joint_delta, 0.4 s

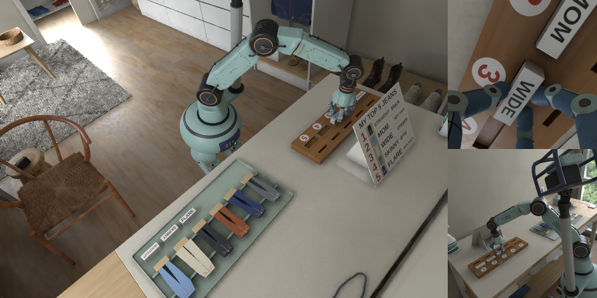R joints -34 31 80 -5 65 37, 439 309 51, -7 -3 -100, 100 0 -7, 21, tips 0 -23 147, 13 10 144, -12 10 145. Torso joints 189. Base. Camera 912 -621 1001, -57 37 -74, 67 73 -15

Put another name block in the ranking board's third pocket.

R502504504500492499485t500509497i498495499m502494498 B500500500
